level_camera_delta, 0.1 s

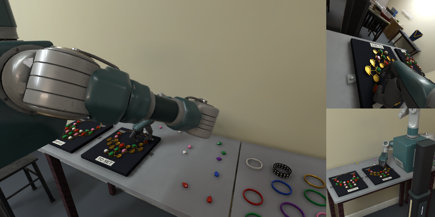R -116 466 684, -6 100 0, -95 -5 -30, 13, tips 17 28 103, 17 68 108, 7 44 74, -10 40 65, -21 39 59. Base. Camera 491, -1 39 92, 100 3 0

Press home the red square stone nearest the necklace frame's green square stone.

R499498499499500501504t499495505m500500500r500500500l500501499 B500500500
